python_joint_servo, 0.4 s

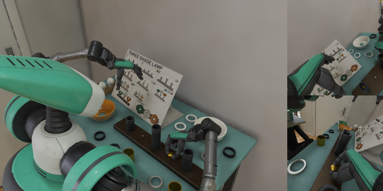R joints 53 42 -39 95 103 -96 -41, 427 -141 42, -37 5 -93, 1 100 5, 8, tips 16 30 124, 15 62 126, 7 44 66, -10 42 59, -21 41 53. L joints 112 62 -71 128 -102 82 -127, 453 135 272, 15 -4 -99, -95 25 -16, 96, tips 15 12 123, 21 -106 124, 4 -106 125, -13 -107 122, -28 -104 102. Torso joints 225. Base. Camera -130 -551 823, 57 59 -57, 71 -70 -1
right.servo_j([0.922, 0.740, -0.676, 1.650, 1.789, -1.678, -0.722])
right.gripper.move(0.008)
right.move_thumb(0.016, 0.030, 0.124)
right.move_index(0.015, 0.062, 0.126)
right.move_middle(0.007, 0.044, 0.066)
right.move_ring(-0.010, 0.042, 0.059)
right.move_little(-0.021, 0.041, 0.053)
left.servo_j([1.956, 1.080, -1.242, 2.242, -1.785, 1.432, -2.215])
left.gripper.move(0.096)
left.move_thumb(0.015, 0.012, 0.123)
left.move_index(0.021, -0.106, 0.124)
left.move_middle(0.004, -0.106, 0.125)
left.move_ring(-0.013, -0.107, 0.122)
left.move_little(-0.028, -0.104, 0.102)
torso.move(0.225)
base.move(0.000, 0.000, 0.000)

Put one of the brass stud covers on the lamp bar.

right.servo_j([0.925, 0.739, -0.675, 1.649, 1.791, -1.680, -0.719])
right.gripper.move(0.010)
right.move_thumb(0.016, 0.029, 0.124)
right.move_index(0.015, 0.064, 0.126)
right.move_middle(0.007, 0.045, 0.066)
right.move_little(-0.021, 0.041, 0.052)
